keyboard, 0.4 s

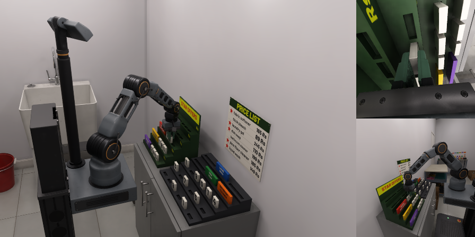R -9 837 1562, 0 100 1, -93 0 -36, 11. Base. Camera 978, 2 42 91, 100 -4 0

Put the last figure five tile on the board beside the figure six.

> z14
